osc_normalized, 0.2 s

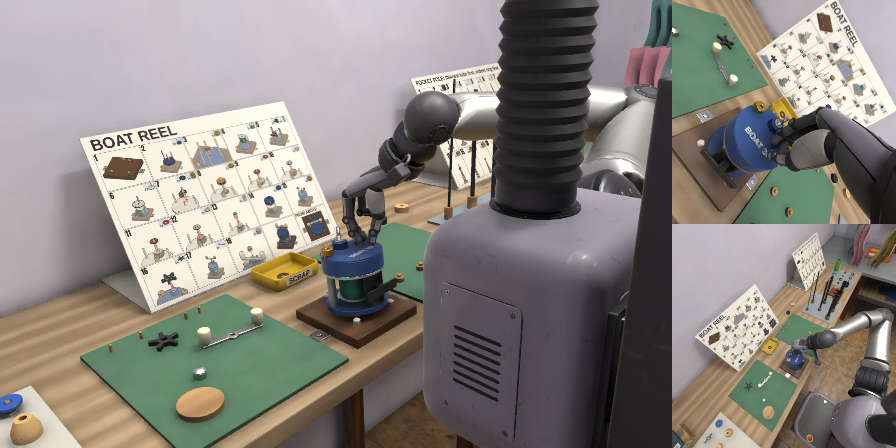R 384 -152 118, 0 0 -100, 98 20 0, 5, tips 12 30 105, 20 48 105, 5 48 106, -8 34 55. Base. Camera -158 409 429, 69 -64 -35, -69 -72 -5

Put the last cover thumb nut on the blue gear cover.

[-0.017, 0.012, 0.007, 0.000, 0.000, 0.000, 0.88, 0.000, 0.000, 0.000, 0.000, 0.000, 0.000, 0.000, 0.001, -0.006, 0.000, 0.000, 0.000, 0.000, 0.000, 0.000]
